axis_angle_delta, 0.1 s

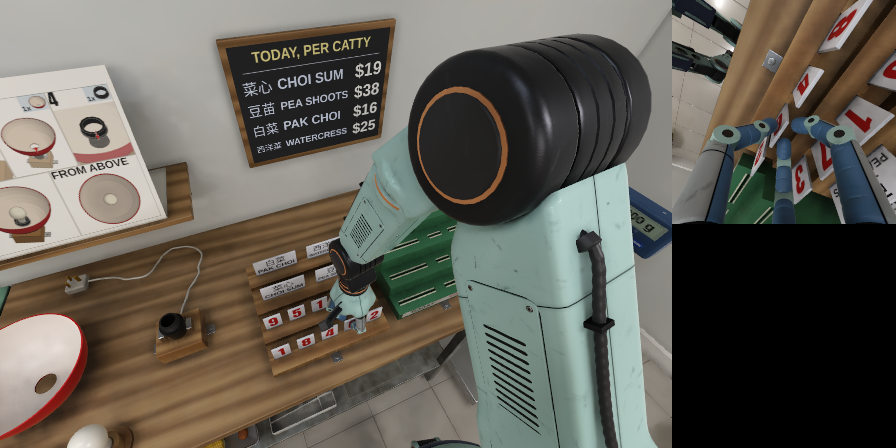R 340 107 869, -1 0 -100, 98 20 -1, 20, tips 0 -17 147, 16 9 147, -15 9 147. Base. Head -10 48. Camera 49 196 1535, 66 -12 -74, -18 -98 0

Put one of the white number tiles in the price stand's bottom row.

position: -0.1 -0.1 -0.1; gripper: 1.1; thumb: 0.0 0.5 0.0; index: -0.5 -0.3 0.0; middle: 0.5 -0.3 0.0
head: 0.0 0.1
